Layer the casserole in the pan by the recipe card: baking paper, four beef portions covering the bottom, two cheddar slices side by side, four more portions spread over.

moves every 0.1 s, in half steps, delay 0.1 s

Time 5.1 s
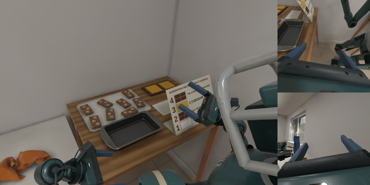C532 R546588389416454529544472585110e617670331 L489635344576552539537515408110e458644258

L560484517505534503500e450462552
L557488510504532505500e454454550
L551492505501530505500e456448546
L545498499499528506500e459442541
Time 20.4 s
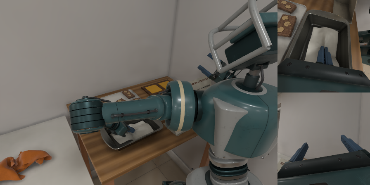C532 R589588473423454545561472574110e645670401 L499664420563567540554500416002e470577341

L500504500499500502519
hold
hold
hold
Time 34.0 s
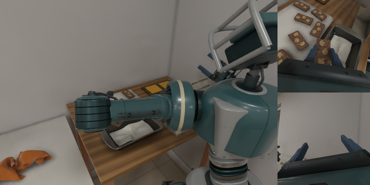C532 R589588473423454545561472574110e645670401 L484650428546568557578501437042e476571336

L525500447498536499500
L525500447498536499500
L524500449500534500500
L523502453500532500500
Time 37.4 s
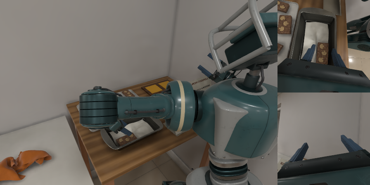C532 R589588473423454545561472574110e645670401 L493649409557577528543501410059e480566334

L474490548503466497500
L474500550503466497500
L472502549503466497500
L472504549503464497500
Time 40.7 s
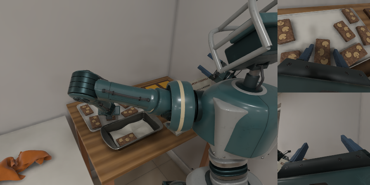C532 R589588473423454545561472574110e645670401 L466665457495569573600500507066e462571368

hold
hold
hold
hold
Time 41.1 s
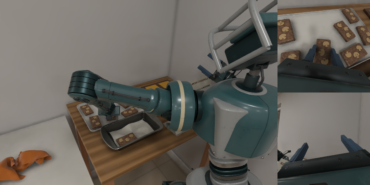C532 R589588473423454545561472574110e645670401 L466665457495569573600500507045e462571368

hold
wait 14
L500472500
L500444500
L510428497500508500500
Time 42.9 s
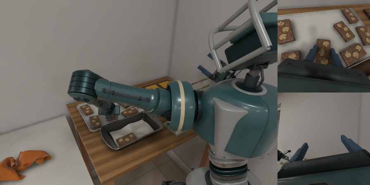C532 R589588473423455545561472574110e645670401 L466663457495569573600500507044e463569367

L520434492501516498500
L531456485501526498500
L541482481501534498500
L543496479500536500500
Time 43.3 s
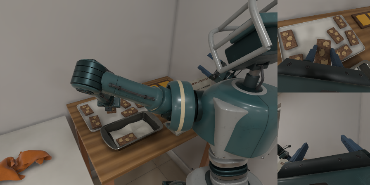C532 R589588473423454545561472574110e645670401 L470650455503569573600500495044e468560361

L544500477500538500500
L545502476499538497500
L545502476499538497500
L544502477500536500500
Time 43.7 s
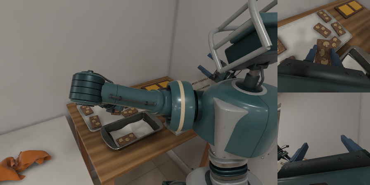C532 R589588473423454545561472574110e645670401 L479649450523568569595500468044e469565353

L544502477500536500500
L545502476499538497500
L543502475499538497500
L543502475500538500500
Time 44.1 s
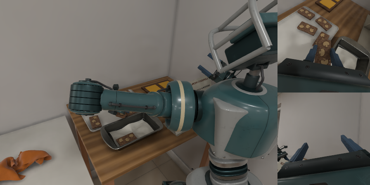C532 R589588473423454545561472574110e645670401 L489649445541568560582500443043e468570350

L544502473500538500500
L544502473499536497500
L541502474499536497500
L539502474500536500500
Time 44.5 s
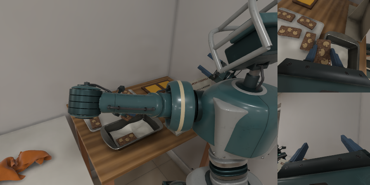C532 R589588473423454545561472574110e645670401 L498650439556568547564500423043e467572350

L536500477500532500500
L528500480500524500500
L519500488500518500500
L511500493
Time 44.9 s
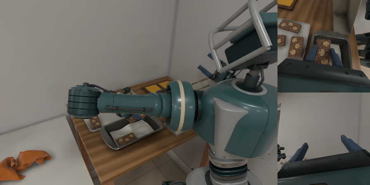C532 R589588473423454545561472574110e645670401 L505650434565568533544500410043e466574352

hold
hold
hold
L499524502498502499500
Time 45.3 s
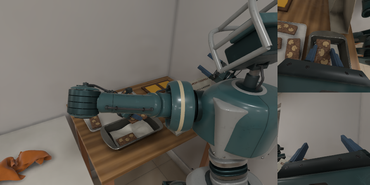C532 R589588473423454545561472574110e645670401 L506650433567568530541500409043e465574352

L500548500498502499505
L500556500500502500500
L498548499
L501536498
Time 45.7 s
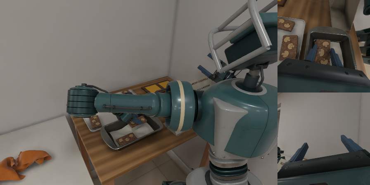C532 R589588473423455545561472574110e645670401 L506658433567568529540500408043e463577356

L501526498
L500514500
L498504499500500500511
hold
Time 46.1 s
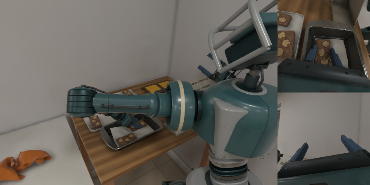C532 R589588473423454545561472574110e645670401 L507664433567568529540500408043e462580359

L500502500
hold
hold
hold
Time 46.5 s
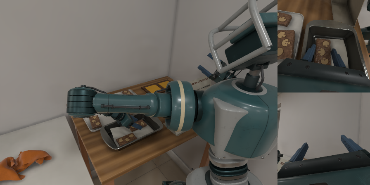C532 R589588473423454545561472574110e645670401 L506664433567568529540500408053e461580359

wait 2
L499470502
L499438504500500500503
L494424504500496500500
L489426507501490498500
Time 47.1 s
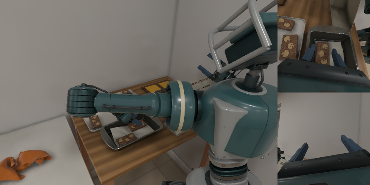C532 R589588473423454545561472574110e645670401 L506656433567568529540500408056e463577356

L471450515501480498500
L454476522501470496500
L444496527503464497500
L442502526503460499500
